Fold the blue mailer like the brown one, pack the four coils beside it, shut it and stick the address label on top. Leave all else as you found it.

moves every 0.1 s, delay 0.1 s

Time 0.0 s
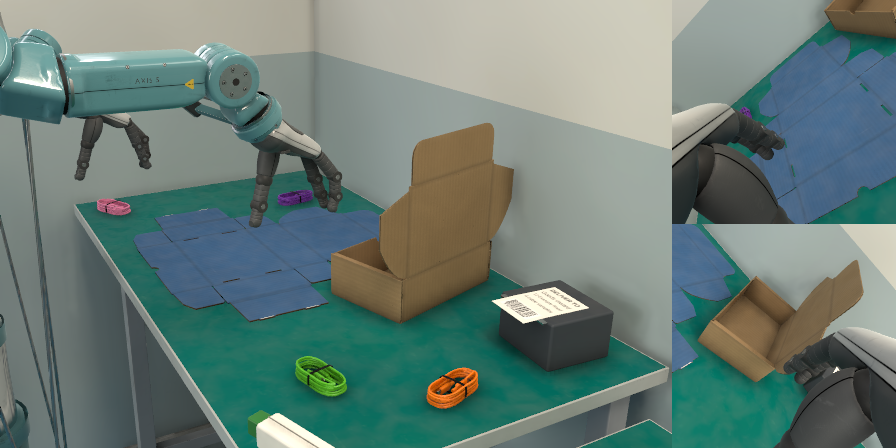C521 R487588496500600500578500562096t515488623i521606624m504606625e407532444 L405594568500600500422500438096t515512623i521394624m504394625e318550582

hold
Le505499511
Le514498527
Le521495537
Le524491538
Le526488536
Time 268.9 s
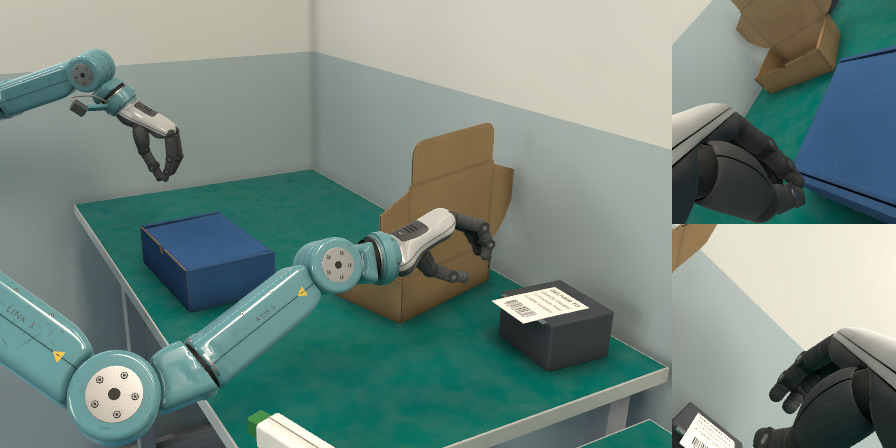C521 R547603487571562534556421526025t515527624i521567625m504567625e444616424 L420604591507600499400507506000t515457624i521447625m504450625e324579601

hold
hold
hold
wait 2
L499500499
hold
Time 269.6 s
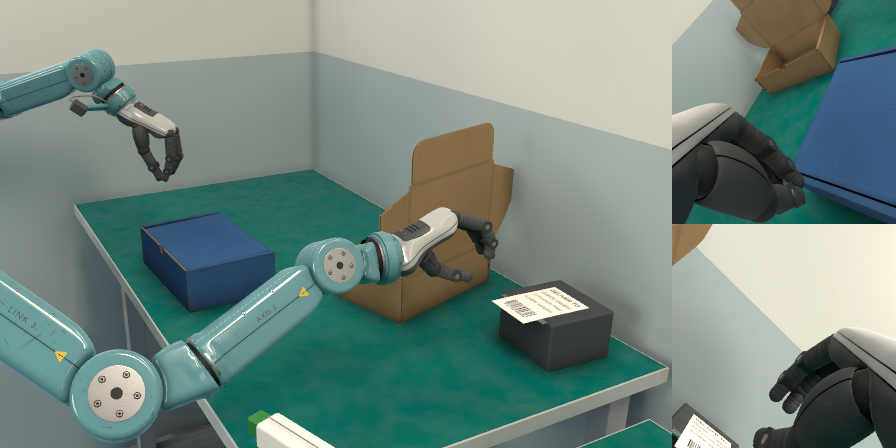C521 R547603487572561533556421526025t515527624i521567625m504567625e444616425 L420604591507600499400507506000t515457624i521447625m504450625e324579601

L500500500
hold
hold
R503517502502500497500
R507533503503501493500
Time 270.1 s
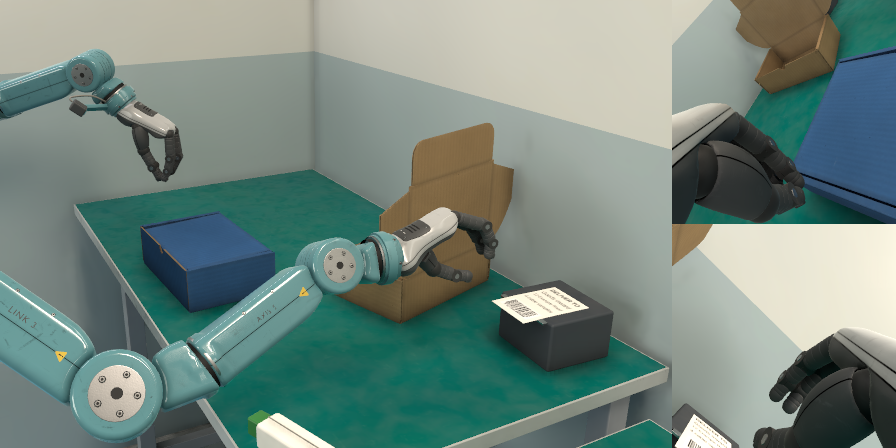C521 R548605488573560534554420525025t515527624i521567625m504567625e443617426 L420604590507600499400507506000t515457624i521447625m504450625e324579601

R509542505504501491500
R510539505504501491500
R515534508503500493500
R521526511502500495500
R523514511
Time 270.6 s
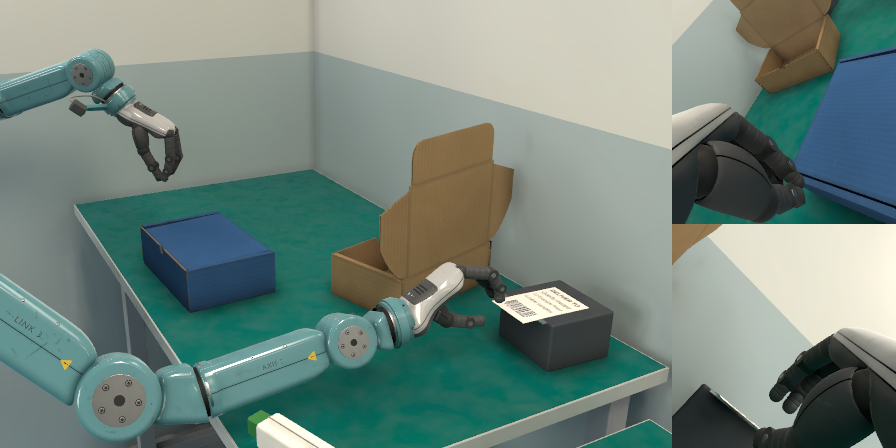C521 R554622491580548537544412520025t515527624i521567625m504567625e440623437 L420604590507600499400507506000t515457624i521447625m504450625e324579601

R520505510
R516500506
R511500504
R506500502
hold
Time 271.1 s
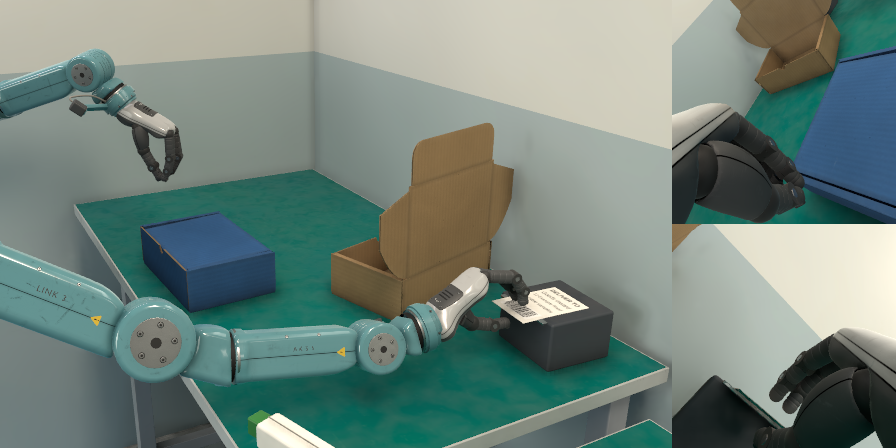C521 R563624495580547537543412519025t515527624i521567625m504567625e448611449 L420604590507600499400507506000t515457624i521447625m504450625e324579601

hold
R500501500
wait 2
Rt500503500i500498500m500498500
Rt500505500i500496500m500496500
Rt500505500
Rt500504500i500496500m500496500
Rt500504500i500496500m500496500
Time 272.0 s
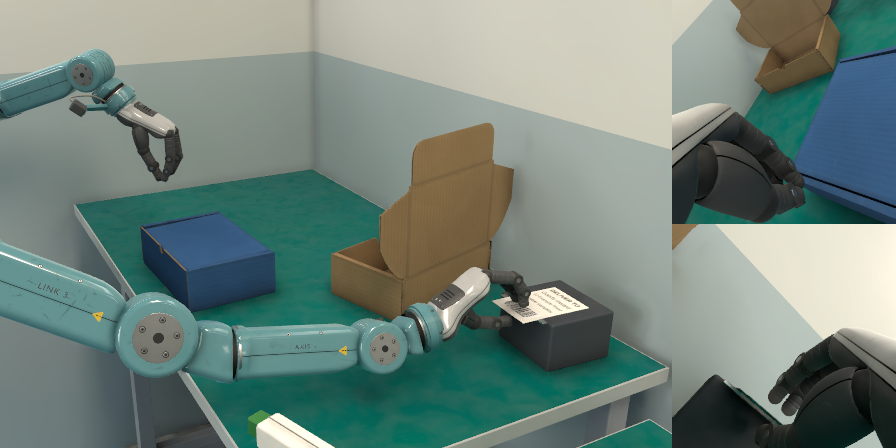C521 R563624495580547537543412519017t515531624i521563625m504563625e449610449 L420604590507600499400507506000t515457624i521447625m504450625e324579601

Rt500504500i500496500m500496500
Rt500504500i500496500m500496500
Rt500504500i500496500m500496500
Rt500504500i500496500m500496500
Rt500504500i500495500m500496500
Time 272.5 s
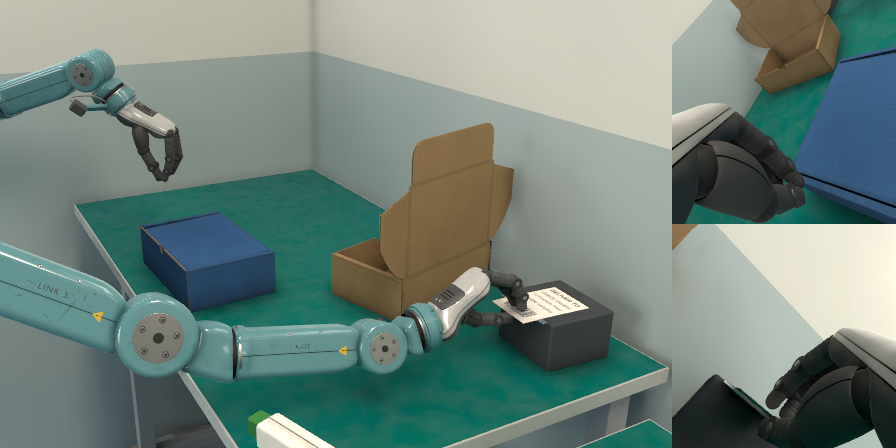C521 R563624495580547537543412519006t516537624i521557625m504557625e449610449 L420604590507600499400507506000t515457624i521447625m504450625e324579601

Rt500504500i500495500m500495500
Rt499505500i500495500m500495500
Rt500503499i499498499m500500499
Rt501510496i499495497m500499498
Rt502515493i499492495m500497497
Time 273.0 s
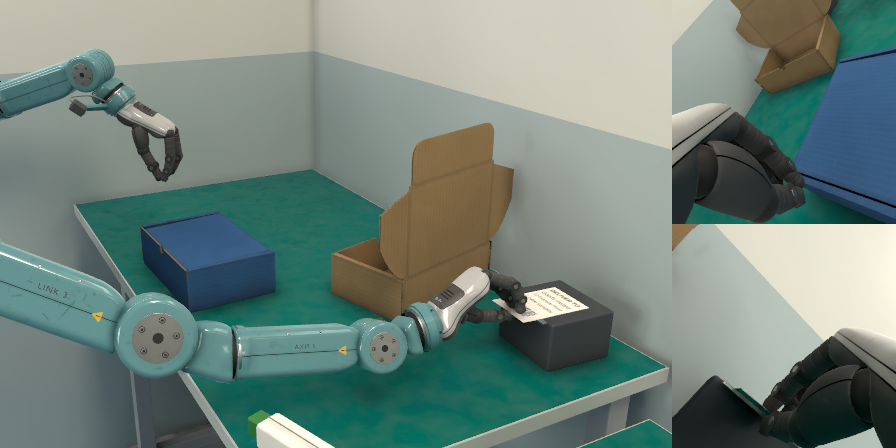C521 R563624495580547537543412519000t515539625i521554626m504554626e449610449 L420604590507600499400507506000t515457624i521447625m504450625e324579601

Rt501514494i499490496m500495498
Rm501494498
R500501500
hold
hold
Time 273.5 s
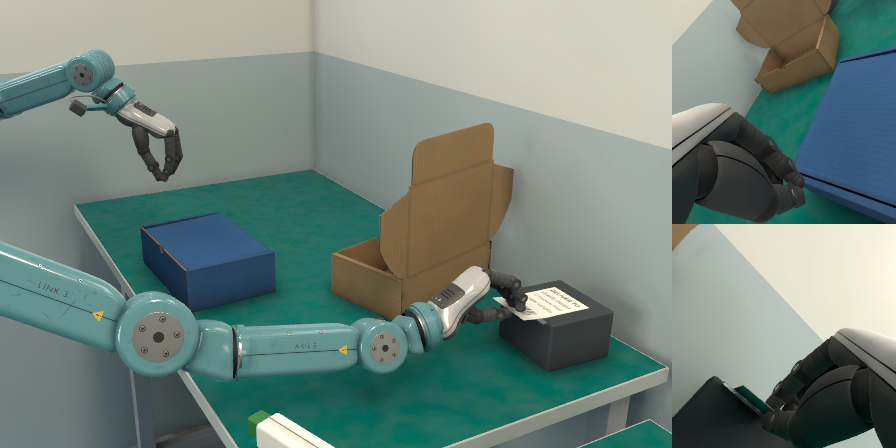C521 R563624495581547537542411519000t515542623i521554625m505554625e449610450 L420604590507600499400507506000t515457624i521447625m504450625e324579601

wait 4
R500501500
R499496499
R498490498
R496483498
R493477497
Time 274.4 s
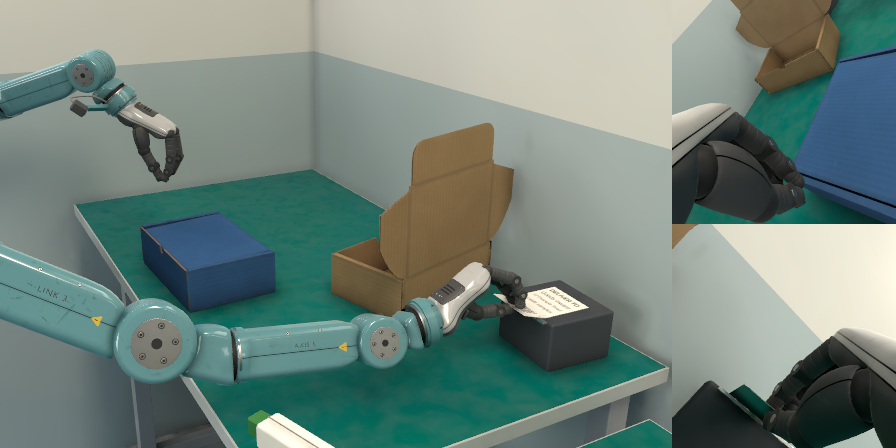C521 R562620494580547536543412519000t515543623i521553625m505554625e448613447 L420604590507600499400507506000t515457624i521447625m504450625e324579601

R491472496
R488467494
R484459492t502510496i500490496m500495497
R481458492
R487472495
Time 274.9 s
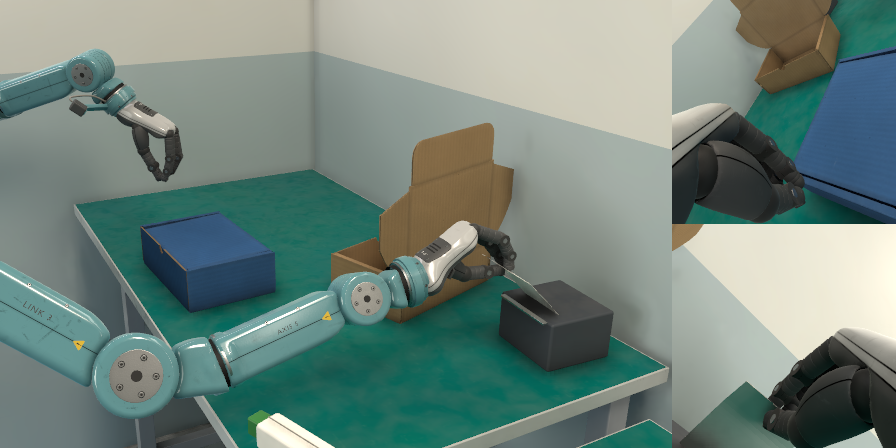C521 R555602491580547536543412519000t516542623i522553625m505553625e445617435 L420604590507600499400507506000t515457624i521447625m504450625e324579601

hold
R500499501
hold
hold
Re502497495
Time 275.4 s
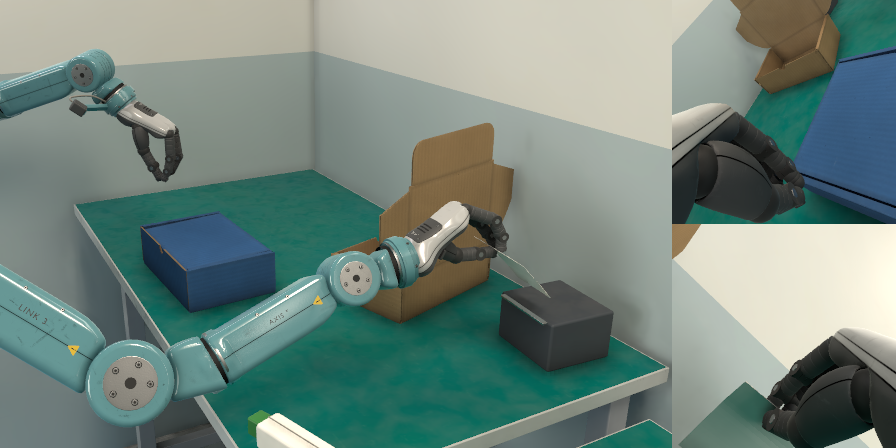C521 R554599491580547537543412519000t516542623i522553625m505553624e445617434 L420604590507600499400507506000t515457624i521447625m504450625e324579601

Re503494491
R501500499e504492490
Re504492490
Re504492489
Re504491489
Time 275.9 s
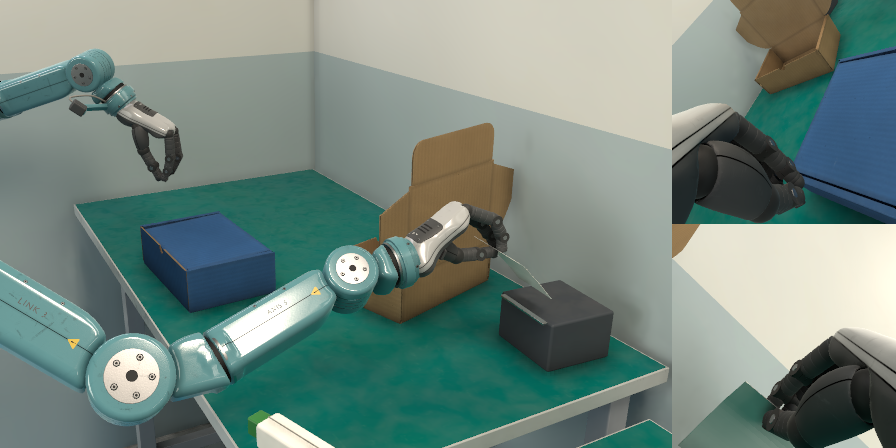C521 R554599491580547536543412519000t516542623i522553625m505553624e447613429 L420604590507600499400507506000t515457624i521447625m504450625e324579601

Re504489489
Re505487489
Re505486489
R500500500e506485489
Re506483489
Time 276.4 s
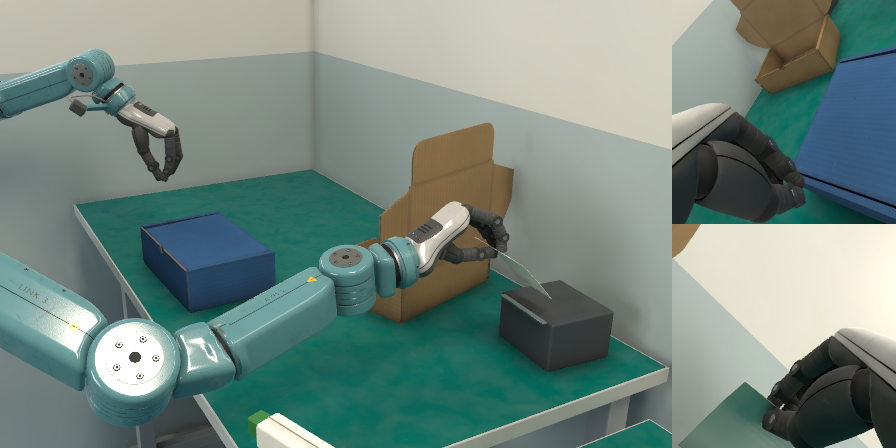C521 R554599491581547536543412519000t516542623i522553625m505553624e449607423 L420604590507600499400507506000t515457624i521447625m504450625e324579601

Re505486492
hold
hold
hold
hold
B500500499
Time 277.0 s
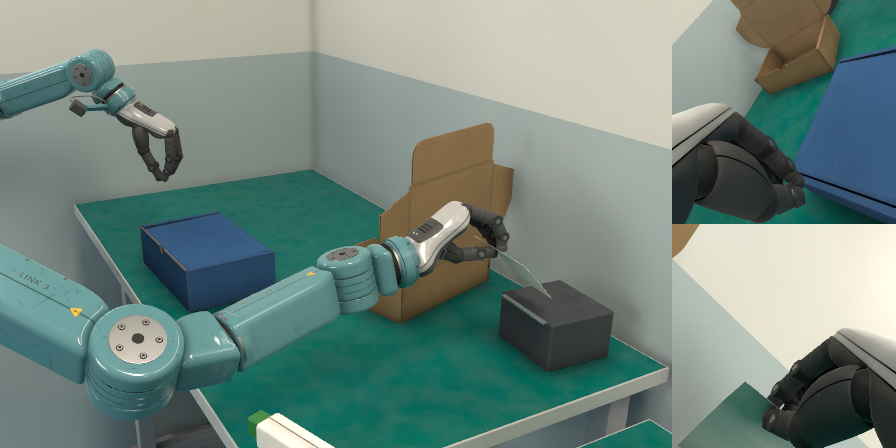C521 R554599491580547537543412519000t516542623i522553625m505553624e450603421 L420604590507600499400507506000t515457624i521447625m504450625e324579601

B497505489
B493514472
B489523456
B488527448
B488526450
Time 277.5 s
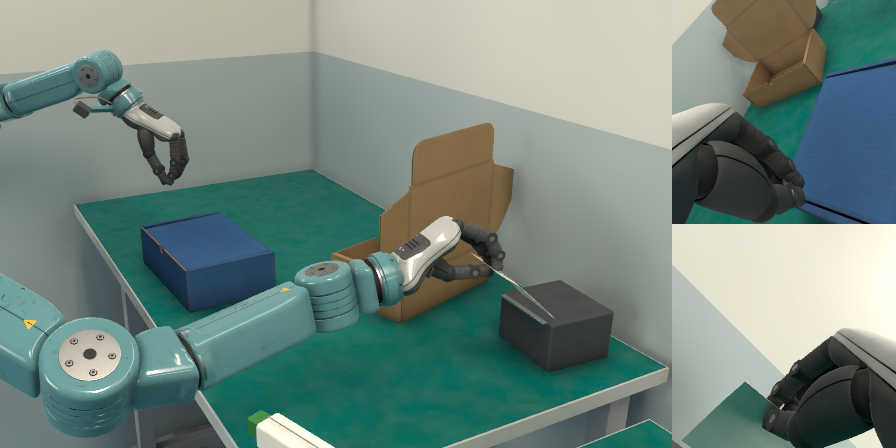C521 R547599467584547527545412514000t516542623i522553625m505553624e436603410 L425604582507600499402507517000t515457624i521447625m504450625e331579604

B491520462
B495510480
hold
hold
hold
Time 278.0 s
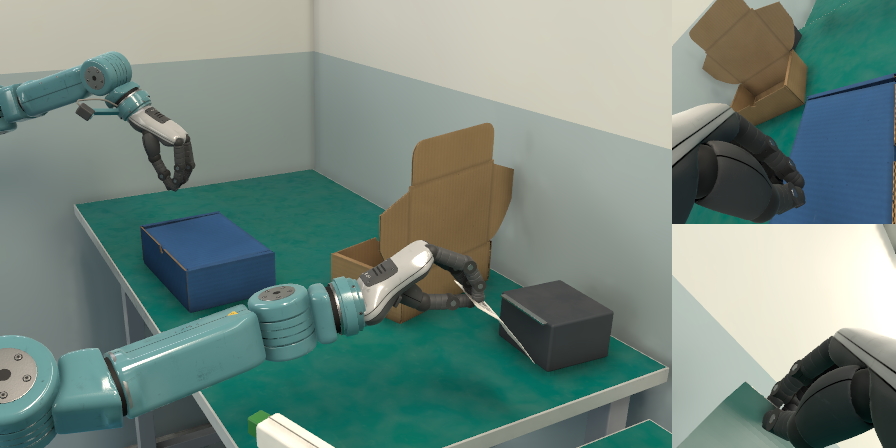C521 R541599453586547521546412511000t516542623i522553625m505553624e426603405 L428604577507600498403507525000t515457624i521447625m504450625e336579606

hold
hold
hold
R481498512500499500500 L493500514500495500500
R462496524500497500500 L485500527500490500500
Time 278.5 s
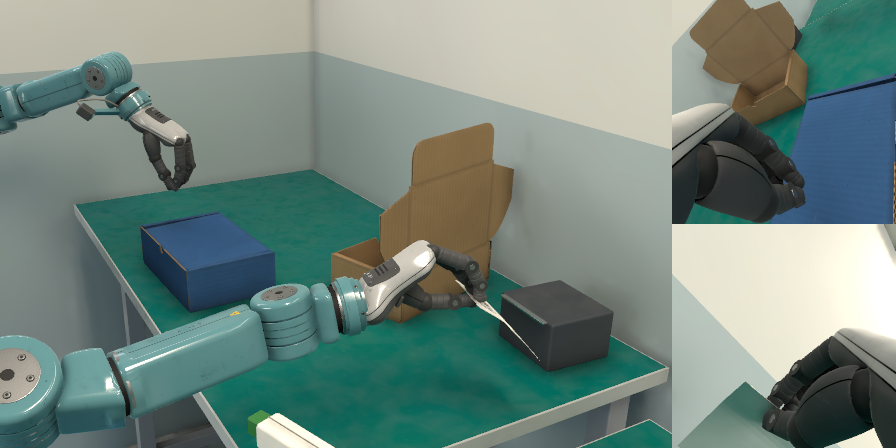C521 R538599455586547521546412511000t516542623i522553625m505553624e425603403 L427604579507600498403507522000t515457624i521447625m504450625e334579606

R453495530500497500500 L481500533500488500500
R453495530500497500500t502510497e491496483 L483500531500488500500
R454496530500497500500e493496486 L490500519
R454495529500496500500 L496499507500497500500
R454496529500496500500 L500500500
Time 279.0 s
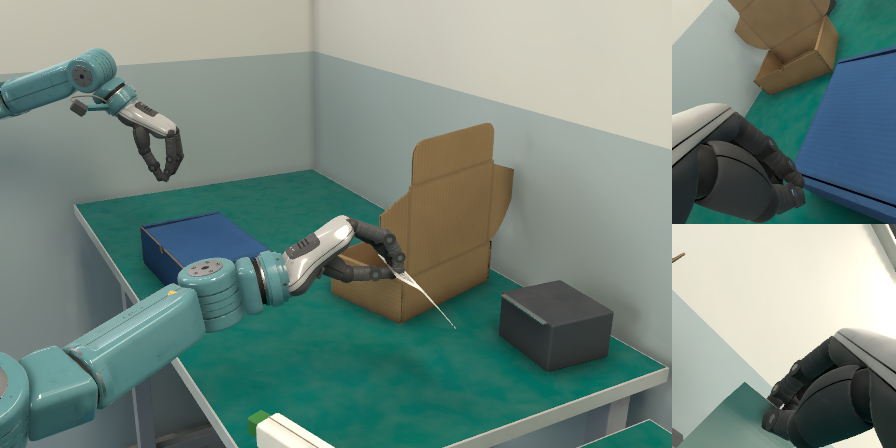C521 R516597469585547525545412513000t516542623i522553625m505553624e421602395 L420604591507600499401507507000t515457624i521447625m504450625e326579610

R455495529500497500500
R455495530500497500500
R455496531500497500500e502506508 L500500500
R457498533500496500500
R459498535500496500500
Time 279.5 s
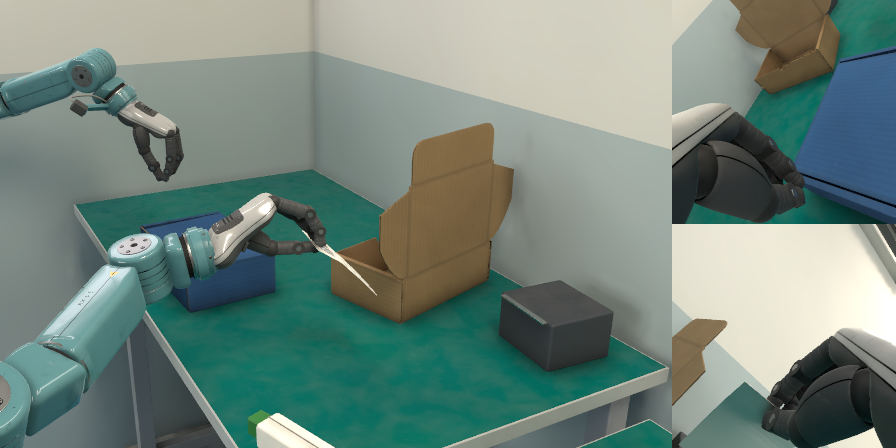C521 R489594487583547531544412516000t516542624i522553625m505553624e420606398 L420604591507600499400507506000t515457624i521447625m504450625e326579610

R461500538500497500500
R464502541500497500500e505521535
R467503543500496500500e505519539
R469504544500496500500e503519542
R470505546500496500500e500519545
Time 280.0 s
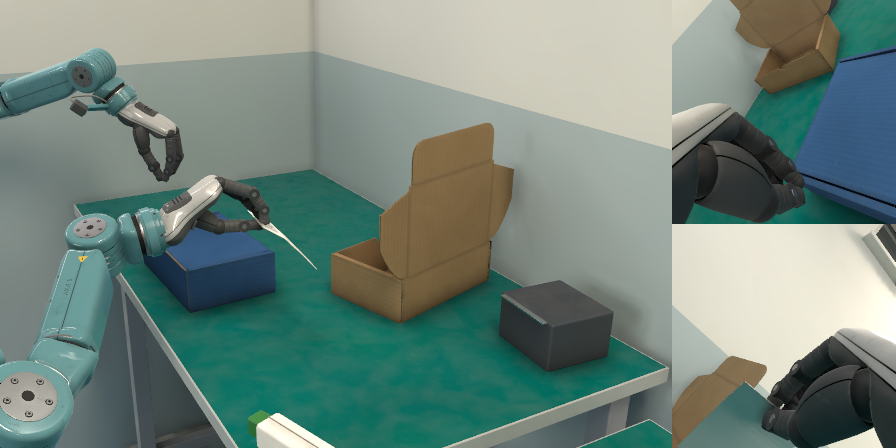C521 R470595509581547536543412519000t516542624i522553625m505553624e422617416 L420604591507600499400507506000t515457624i521447625m504450625e326579610

R471505546500497500500e498516546
R472506546500497500500e496513546
R472506546500496500500e493511545
R472506546500496500500e491509544
R471505546500497500500e489506544
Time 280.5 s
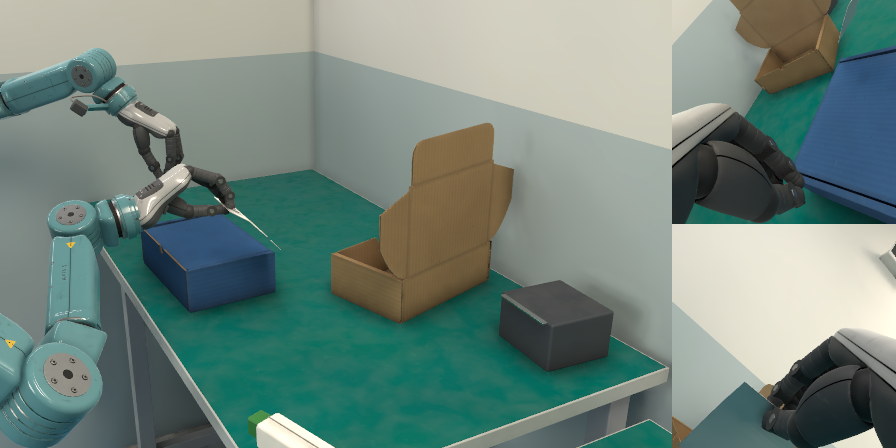C521 R455598534578547541542412521000t516542624i522553625m505553624e420624441 L420604591507600499400507506000t515457624i521447625m504450625e326579610

R471505546500497500500e488504543
R471506546500496500500e486503542
R472506546500496500500e484501540
R473505543500496501500e484498537
R483503527
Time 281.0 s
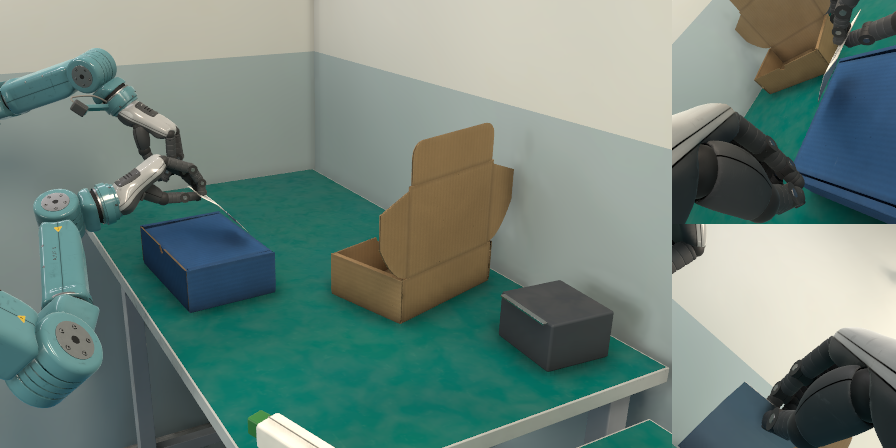C521 R441601556576547545540412524000t516542624i522553625m505553624e413625459 L420604591507600499400507506000t515457624i521447625m504450625e326579610

R494501509500499500500
R500500500
hold
R500502500 L502500500500502500500
R501509499 L511503495500508500500
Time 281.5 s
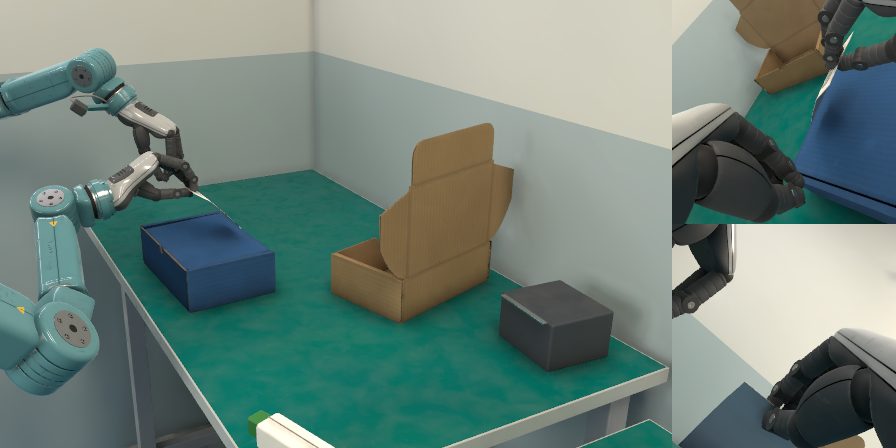C521 R437602561575547546540412524000t516542624i522553625m505553624e410624465 L420604591507600499401507507000t515457624i521447625m504450625e326579610

R502517498 L521505490500514500500
R500519497 L526507488500517500500
R497516497 L527507489500517500500
R493515496 L527507488500517500500
R491517495 L527506488500517500500
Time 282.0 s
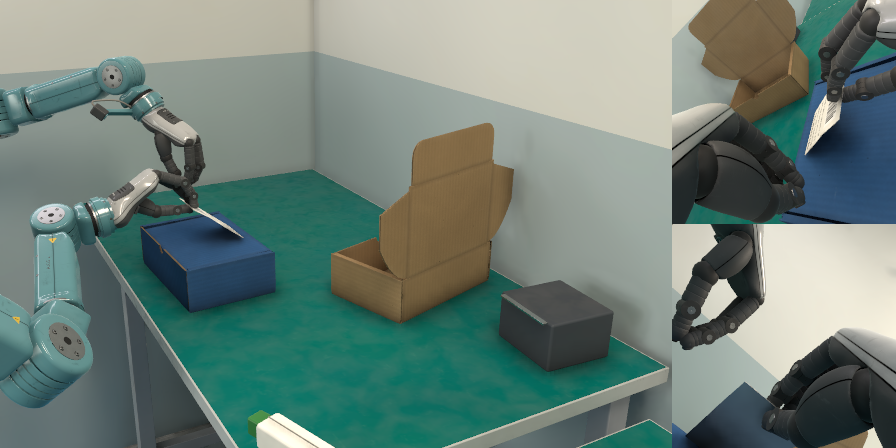C521 R437609559575547546540412524000t516542624i522553625m505553624e409627462 L432607586507600497406507532000t515457624i521447625m504450625e337580605

R492518495e497506494 L527506488501518500500
R495519497 L527506489501518499500
R498518498 L527508487500517499500
R499515499 L526511483500516500500
R499510500 L521516474501513500500
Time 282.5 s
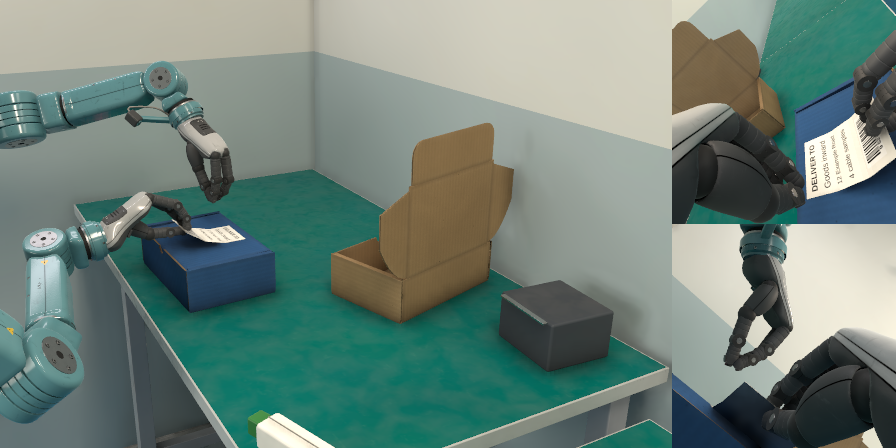C521 R434619557575547546540412524000t516542624i522553625m505553624e406631459 L447611577505600495423507563000t515457624i521447625m504450625e359578587

L514521469501508500500
L507524479501504500500
L502522493
L500517500
L500512501
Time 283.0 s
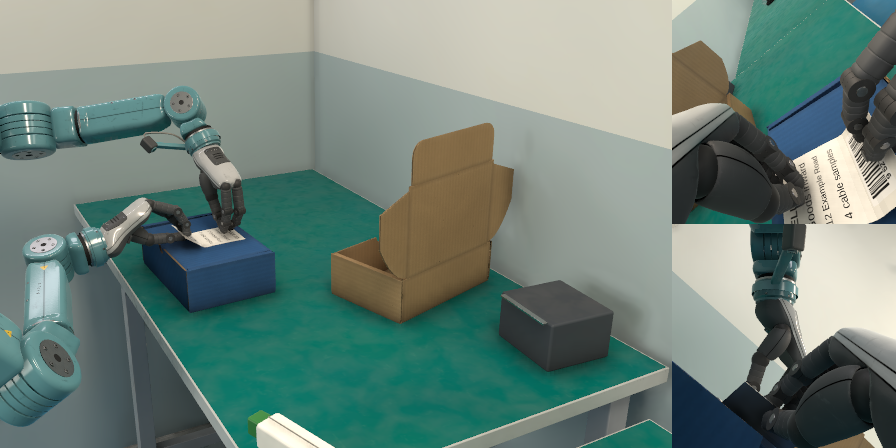C521 R434620557575547546540412524000t516542624i522553625m505553624e406631459 L451621569505600496428506569000t515457624i521446625m504450625e364581580

L500510500t501491497i499506498m500503498
L500508500t502479491i499514494m501507496
L500500500t504467482i498522489m501511493
L499491499m501510494
L488489492t504473484i498519490m500508495e485501520
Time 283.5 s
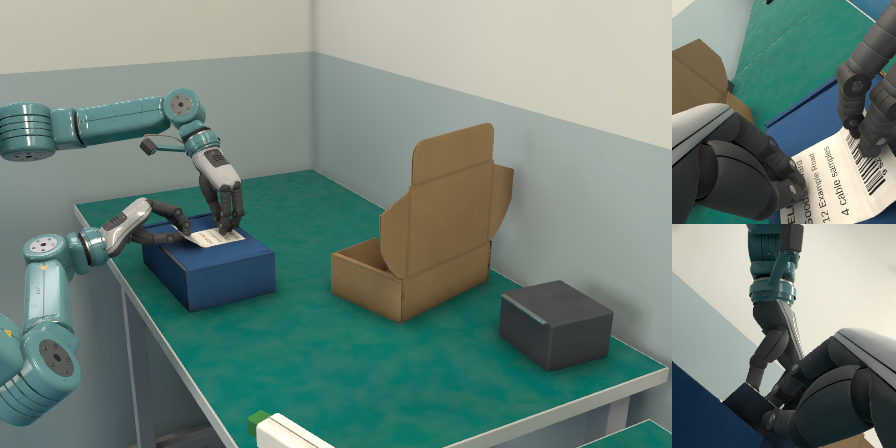C521 R434620557575547546540412524000t516542624i522552625m505553624e406631459 L451621569504600496428506569000t515453623i522447625m505452624e364582580

L476493487t502482490i498514494m499505498
R500499500 L479505489499500500500t502490494i500509496m500503499
L492512495t501498498i502504499m500500501
L499514499t500504500i501499500m500498501
L500513500
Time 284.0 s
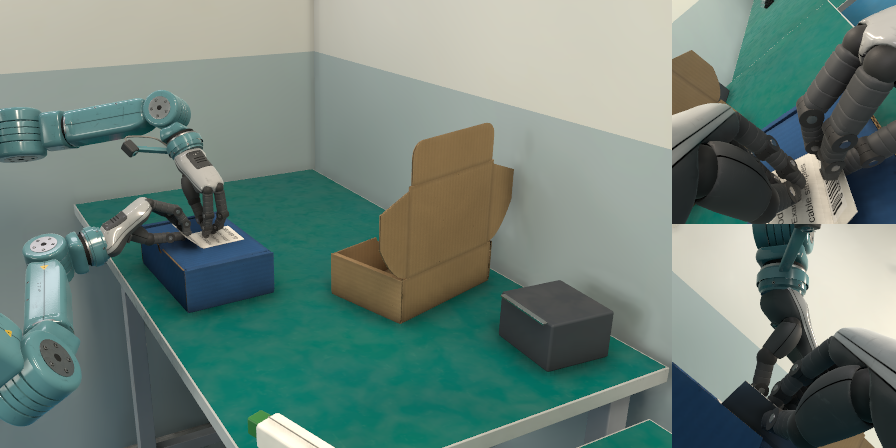C521 R434620557575547546540412524000t516542624i522553625m505553624e406631459 L444622564505600495428507569000t515455622i523447625m503452624e356586589

L499510501
Lt500496499i499502500m500499501
Lt502483493i498511496m501503499
L500510501t504471485i498518491m501507496
Lt504470484i497520489m501508495
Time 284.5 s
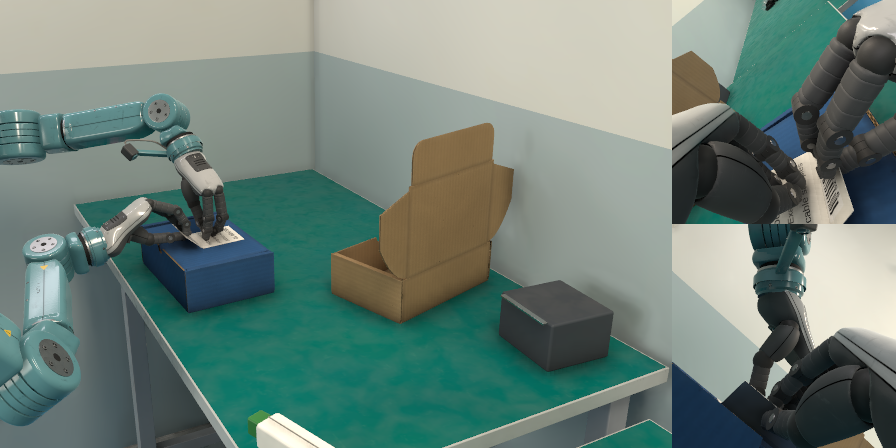C521 R434620557575547546540412524000t516542624i522552625m505553624e406631459 L444622564506600494428508569000t515453622i522448625m504453624e356587589

Rt501508497i499492496m500496498
Rt500503499i499497499m500499499
Rt500499500i500501500m500501500
Rt500499500i500501500
Rt500498500i500502500m500502500 Lt506474486i498521490
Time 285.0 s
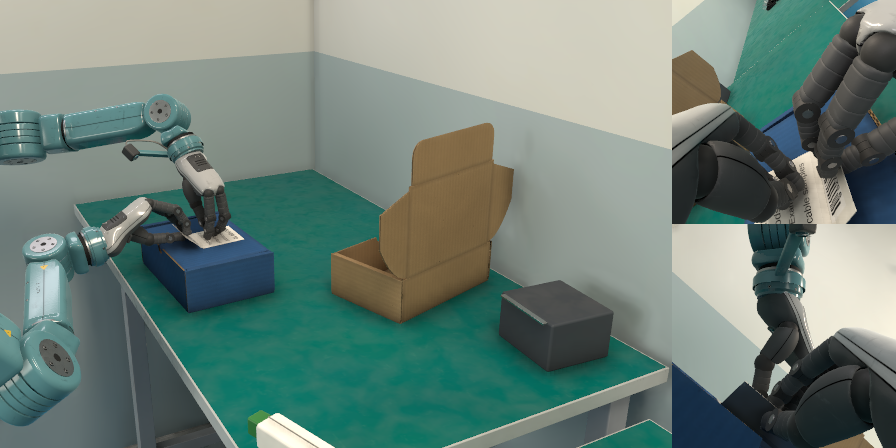C521 R434620557575547546540412524000t516541624i522553625m505554624e406631459 L445622564506600494428508569000t513450621i521448624m502453623e356587589

Rt500498500i500503500m500503500 Lt505477487i499518491m502507497
Rt500494500i500506500m500506500 Lt504484491i499513494m502505498
Rt499491500i500507500m500506500 Lt503491495i501508497m502502499
Rt499491500 Lt502499498i502503499m501500500
Rt499492501m500503501 Lt500506501i500497502m500498502
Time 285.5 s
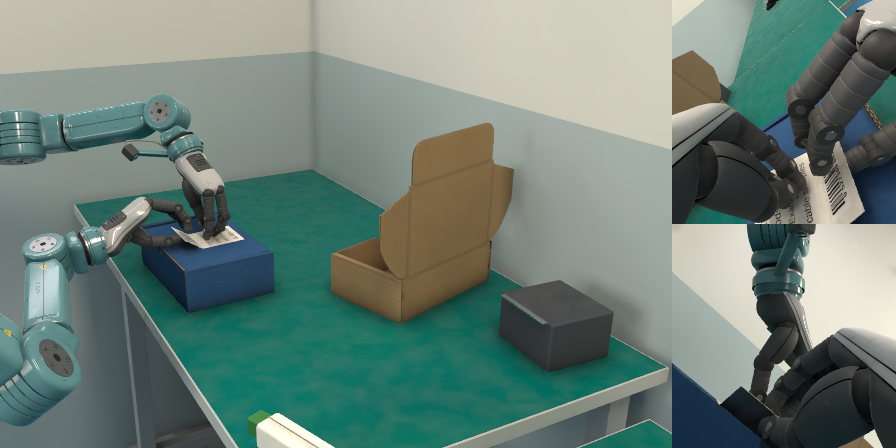C521 R434620557575547546540412524013t516533624i522561625m505561624e406631459 L445622564506600495428508569000t514451621i523449624m504452624e356587589

Rt499494501
R500501500
R498501499 Lt499503500i501497501
R494500496t498495500 Lm499497501
R488500493 Li501496501
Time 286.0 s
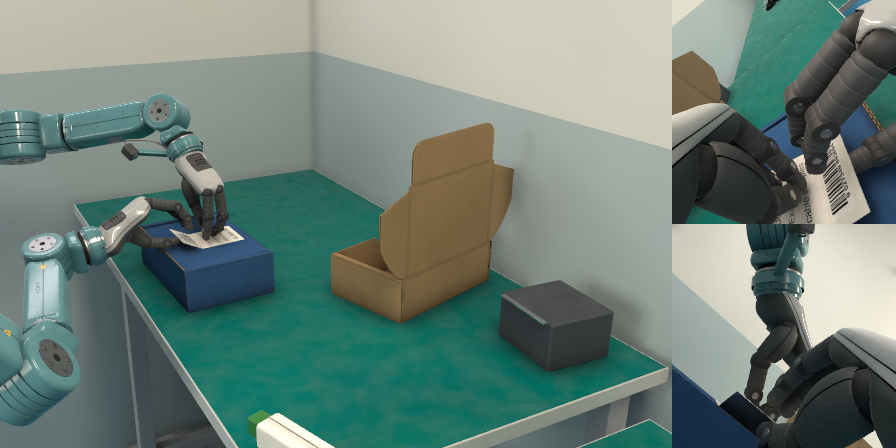C521 R433620557576547546540412524016t517531624i522562625m505562625e406632458 L445622564506600494428508569000t514455621i523449625m503453624e356587589

R481499489t497496500
R475499486t497496501e494506493 Lm499497502
R470497484e492507493
R465494482e490508493 L499509502t499503500
R464482481t498498500 L499499502m499496502
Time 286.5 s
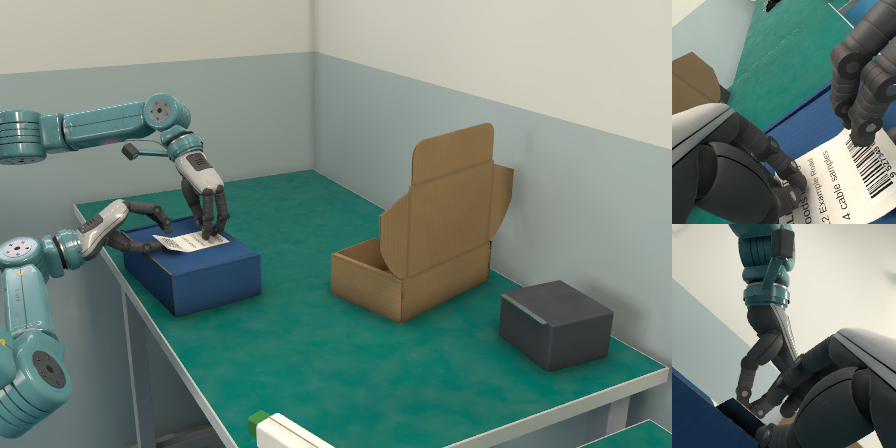C521 R422618550576547546540412524019t514528625i522562625m505562625e402635455 L444622564506600494428508569000t514455621i523448625m503452624e356587589

R472471483t501502499 L499487502
R483478490t502504499 L501485501t499497499i500502499m500500501
R493490496 L500491500t502483494i498512495m501506497
Rt501502500 Lt500508502i499501500m501499500
Lt500509503i499499501
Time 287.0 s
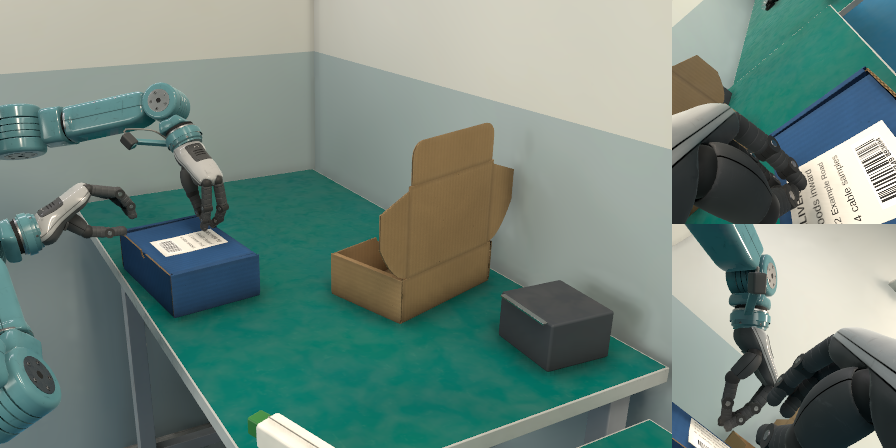C521 R414610545575547546540412524017t515530624i522562625m505562625e400636456 L444618564505600495428507569000t514453620i523449625m502450625e357584589

Lt500509503
Lt500505502i500501500m501500500
R500501500 L501501500500498500500t501502501i500501500
L502501501500496500500t501500501
L502505501500495500500i499501500
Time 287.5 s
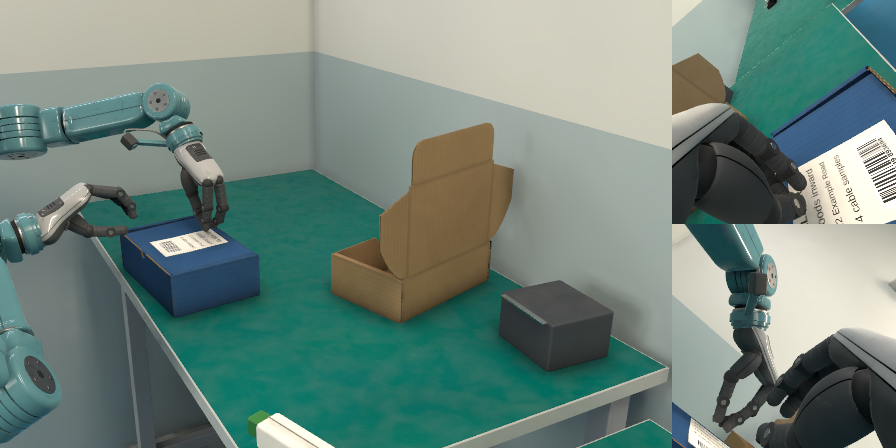C521 R414610545575547546540412524016t515531624i522562625m505562625e400636456 L444618564505600495427507568000t514463623i522448626m504449626e357584589

L501512500t501498501
L500516499t501497501
L500514500t501497500
L500511500t500495500i500501500
Lt502488496i499509496m501505498
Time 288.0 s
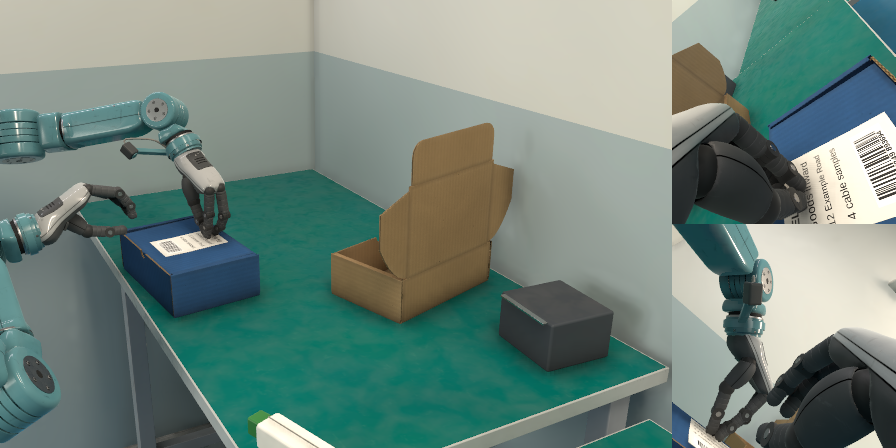C521 R413610545576547546540412524016t515531624i522562625m505562625e400636456 L445621565506600495424508565000t515460624i522448626m504449626e356586589

L501506500t503476489i498518491m501509495
L501496500t505466481i497523487m501512493
L494487495t505468482
L477484485t504476487i499517491m500507496e482496519
L464491478t503485492i499512495m500504498
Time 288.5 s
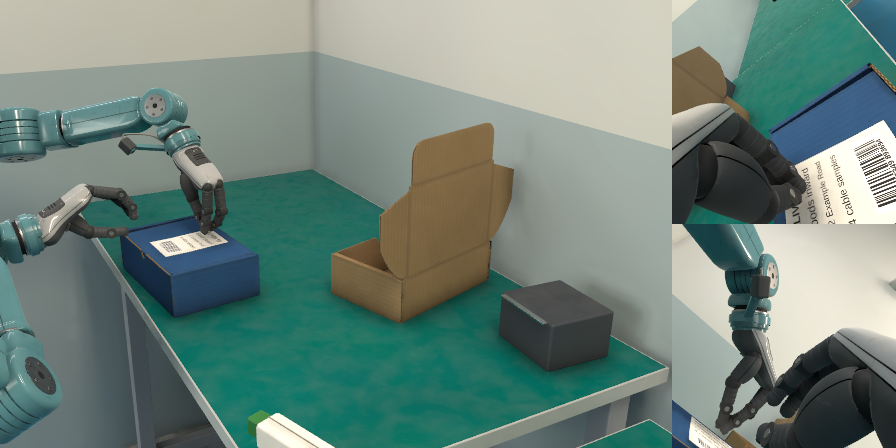C521 R414610545575547546540412524016t515531624i522562625m505562625e400636456 L441618562505600496424507565000t513455622i521451625m504452624e353585592

L459501475t502493496i500507497m500501499
L467508478t501501499i500501500m500498501
L482514488t500504500i499498500m500498501
L495516497i500499500m500498501
L500515500
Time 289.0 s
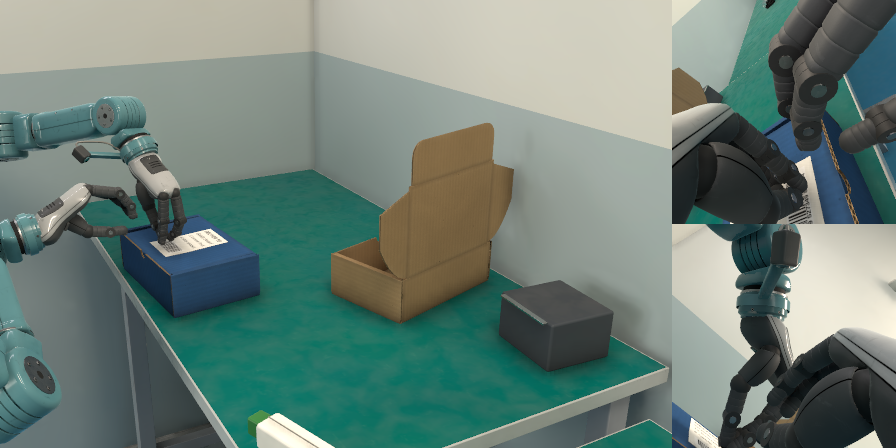C521 R414610545575547546540412524016t515531624i522562625m505562625e400636456 L428622553505600495424507565000t513459622i523450625m503450625e343590599

L501510500
L500509501i499500501m500499501
Lt502488496i498506497m500503499
Lt504476490i498515493m501507497
Lt505469484i497520489m501509495
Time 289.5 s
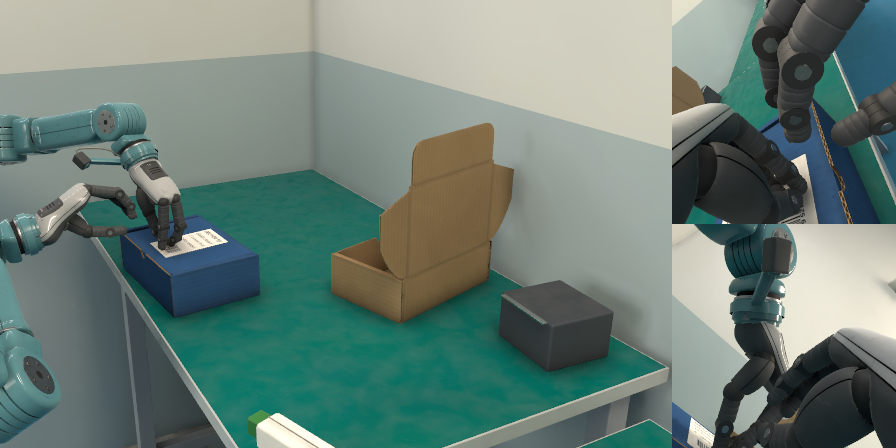C521 R414610545575547546540412524016t515531624i522562625m505562625e400636456 L428623553506600495425508565000t513457621i522452625m503452624e343591599

Lt506471485i499520489
hold
R504495496t500495500i499506500m500506500 L498500503501499501500t507476488i500518491m502507497
R510486486t500489500i499512500m500512500e512496491 L495481507501497501500t505494497i500501498m501497500
R516479477t500484500i500516500m500516500e517493485 L489467515500493501500t504517503i501483502m502480503
